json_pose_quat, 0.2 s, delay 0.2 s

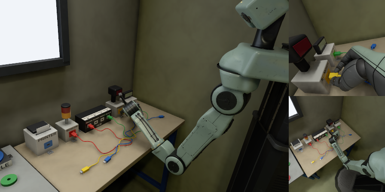R 569 -389 49, 65 -41 -64, -56 -83 -3, 2, tips 18 43 148, 21 74 150, 8 54 76, -13 51 68. Base. Camera 283 722 666, 14 -91 -40, -98 -19 10
{"arm": {"position": [0.569, -0.389, 0.049], "rotation": [0.109, 0.863, -0.272, 0.411], "gripper": 0.002, "thumb": [0.018, 0.043, 0.148], "index": [0.021, 0.074, 0.150], "middle": [0.008, 0.054, 0.076], "ring": [-0.013, 0.051, 0.068]}, "base": [0.000, 0.000, 0.000]}

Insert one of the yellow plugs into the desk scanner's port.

{"arm": {"position": [0.579, -0.392, 0.046], "rotation": [0.108, 0.864, -0.269, 0.412], "gripper": 0.000, "thumb": [0.023, 0.058, 0.143], "index": [0.023, 0.056, 0.145], "ring": [-0.013, 0.051, 0.067]}}
